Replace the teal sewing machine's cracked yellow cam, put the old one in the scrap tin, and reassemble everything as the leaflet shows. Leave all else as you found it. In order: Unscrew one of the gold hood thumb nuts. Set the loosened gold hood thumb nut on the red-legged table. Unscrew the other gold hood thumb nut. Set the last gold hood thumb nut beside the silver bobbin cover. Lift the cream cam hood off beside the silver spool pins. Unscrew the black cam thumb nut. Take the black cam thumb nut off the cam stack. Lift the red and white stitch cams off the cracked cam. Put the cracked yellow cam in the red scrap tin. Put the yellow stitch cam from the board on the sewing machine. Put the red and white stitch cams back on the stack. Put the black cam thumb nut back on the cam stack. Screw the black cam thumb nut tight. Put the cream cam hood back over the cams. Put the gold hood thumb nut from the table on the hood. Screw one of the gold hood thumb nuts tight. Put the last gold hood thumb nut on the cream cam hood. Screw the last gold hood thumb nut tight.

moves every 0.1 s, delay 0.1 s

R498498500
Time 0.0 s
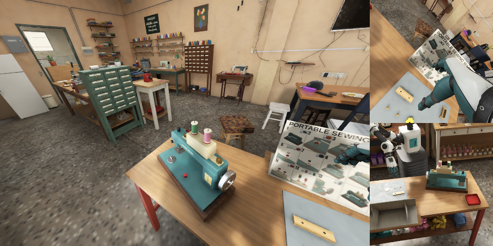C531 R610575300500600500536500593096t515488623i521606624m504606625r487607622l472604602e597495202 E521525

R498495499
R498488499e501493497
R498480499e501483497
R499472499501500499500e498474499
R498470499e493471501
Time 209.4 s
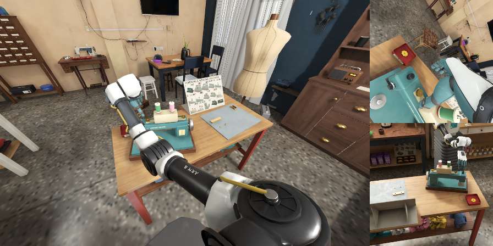C540 R436594394519597513443500582096t515489623i521605624m504606625r487603622l472602604e479584311 E461538

R488479494
R495491497l499502499
hold
hold
hold
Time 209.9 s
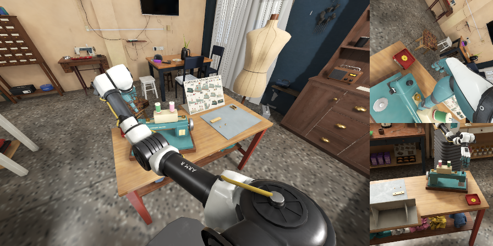C540 R433589393519597513443500582096t515488623i521606624m504606625r487607622l472605602e476580311 E461538

hold
hold
R500498498
hold
R500498498
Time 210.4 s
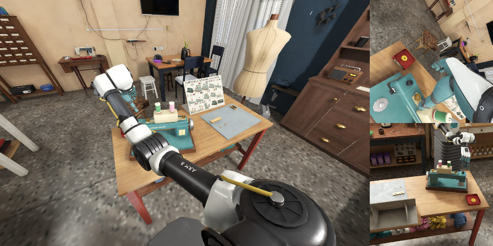C540 R433589393519597513443500582096t515488623i521606624m504606625r487607622l472605602e476580311 E461538

hold
hold
hold
hold
hold
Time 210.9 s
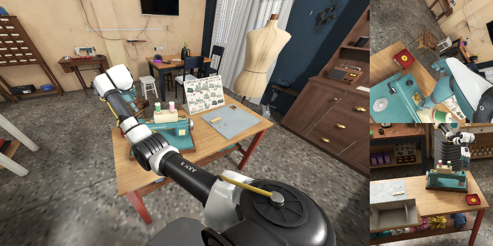C540 R433589393519597513443500582096t515488623i521606624m504606625r487607622l472605602e476580311 E461538

done
